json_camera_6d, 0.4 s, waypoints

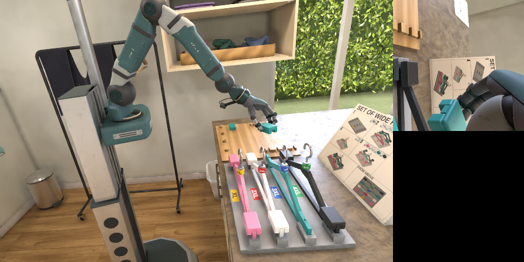R 276 -19 859, 36 92 -14, 87 -28 40, 38, tips 15 19 125, 21 72 126, 4 73 125. Base. Camera 603, -10 -91 -39
{"arm": {"position": [0.276, -0.019, 0.859], "rotation": [-0.327, 0.261, 0.908, 0.875, -0.280, 0.395], "gripper": 0.038, "thumb": [0.015, 0.019, 0.125], "index": [0.021, 0.072, 0.126], "middle": [0.004, 0.073, 0.125]}, "base": [0.000, 0.000, 0.000]}

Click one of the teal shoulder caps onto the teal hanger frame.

{"arm": {"position": [0.294, 0.028, 0.710], "rotation": [-0.137, 0.188, 0.973, 0.966, -0.192, 0.173], "gripper": 0.024, "thumb": [0.016, 0.027, 0.124], "index": [0.021, 0.067, 0.125], "middle": [0.004, 0.071, 0.124]}, "base": [0.000, 0.000, 0.000]}
